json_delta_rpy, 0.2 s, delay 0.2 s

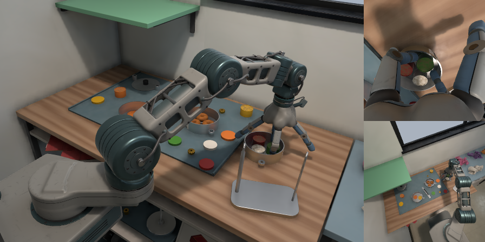R 637 -331 42, 0 0 -100, -95 -32 0, 49, tips 0 -34 158, 119 0 142, 0 34 158, -120 0 142. Base. Camera -223 -524 667, 70 46 -55, 56 -83 2

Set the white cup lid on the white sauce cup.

{"arm": {"position": {"x": -5.8, "y": 11.5, "z": 16.2}, "rotation": {"roll": 0.0, "pitch": -0.1, "yaw": 3.7}, "index": {"index_x": 2.0, "index_y": 0.0, "index_z": -1.1}, "ring": {"ring_x": -0.3, "ring_y": 0.0, "ring_z": -1.2}}}
